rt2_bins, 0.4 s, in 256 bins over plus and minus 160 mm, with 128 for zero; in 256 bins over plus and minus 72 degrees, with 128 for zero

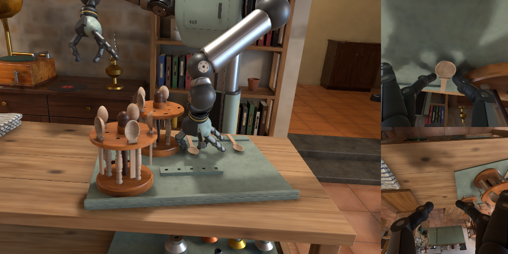R 521 -297 281, 38 20 -90, -41 91 3, 44, tips 0 -32 144, 23 103 129, 0 30 147, -23 103 129. L 516 132 35, -42 -25 -87, 53 -85 -1, 31, tips 0 25 145, 23 -101 131, 0 -24 147, -23 -102 129. Base. Camera 1376 484 451, -86 -36 -35, -41 91 6

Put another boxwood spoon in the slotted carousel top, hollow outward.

0 128 128 128 128 128 128 166 128 128 128 128 128 128 128 128 128 128 128 128 128 127 127 128 128 128 191 128 128 128 128 128 128 128 128 128 128 128 128 128 128 128
